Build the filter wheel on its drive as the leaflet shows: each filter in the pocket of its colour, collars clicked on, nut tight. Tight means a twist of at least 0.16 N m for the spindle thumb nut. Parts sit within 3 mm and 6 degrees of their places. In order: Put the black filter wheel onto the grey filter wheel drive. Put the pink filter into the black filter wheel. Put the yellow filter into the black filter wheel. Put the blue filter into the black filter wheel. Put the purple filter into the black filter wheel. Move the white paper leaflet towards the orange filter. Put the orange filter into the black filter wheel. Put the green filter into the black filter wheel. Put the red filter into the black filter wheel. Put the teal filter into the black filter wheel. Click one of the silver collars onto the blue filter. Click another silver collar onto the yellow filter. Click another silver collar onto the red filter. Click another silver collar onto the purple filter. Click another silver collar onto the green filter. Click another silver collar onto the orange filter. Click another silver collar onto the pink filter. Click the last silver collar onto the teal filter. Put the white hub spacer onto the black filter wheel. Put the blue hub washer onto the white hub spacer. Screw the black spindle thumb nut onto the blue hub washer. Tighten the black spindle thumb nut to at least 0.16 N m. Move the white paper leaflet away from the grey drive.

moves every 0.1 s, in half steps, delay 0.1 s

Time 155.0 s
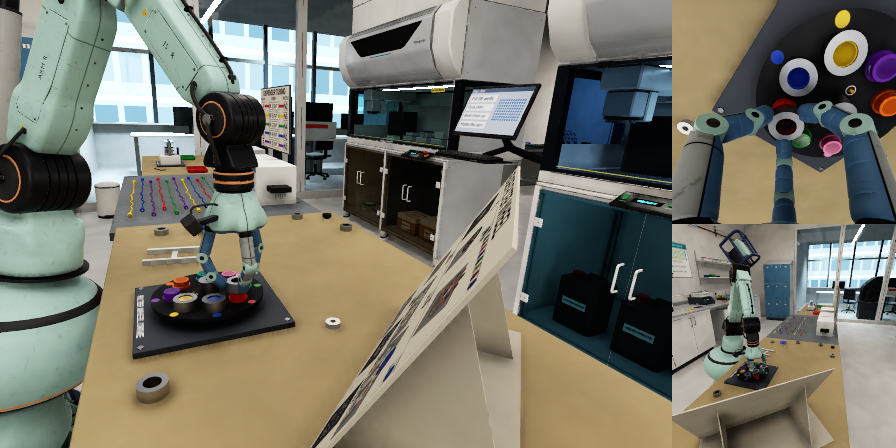C516 R462568395500600500444500583029t500480646i520512646m480512646e404448426

R501512498
R500514500
R500516500
R500518500
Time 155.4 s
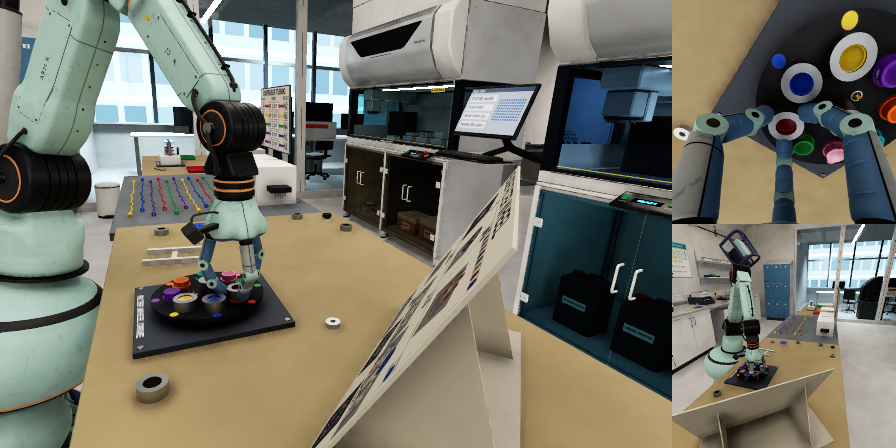C516 R462571395500600500444500583029t500480646i520512646m480512646e406449425

R500518500
R500520500t500523488i469483480m530485481
R500524500t500526485i467481477m532481478
R500522500t500529482i464479473m535480475
